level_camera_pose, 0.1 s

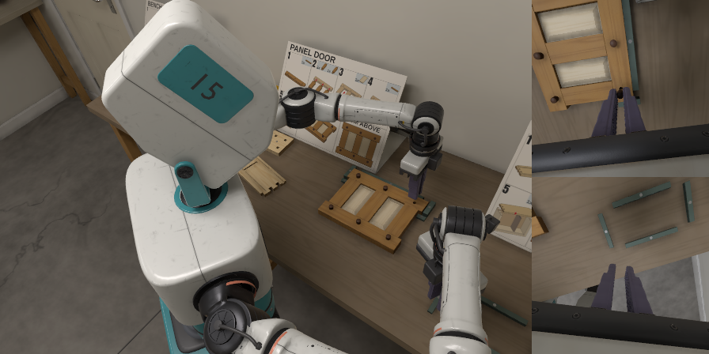R 226 857 400, 0 100 0, 39 0 -92, 18. L 264 924 740, -1 100 0, 65 0 76, 11. Base. Camera 994, -11 73 67, 99 15 0
R557714350500600500539500408018 L566731435499600500565500576011 B500500500

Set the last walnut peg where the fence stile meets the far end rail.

L566732435500600500565500576000
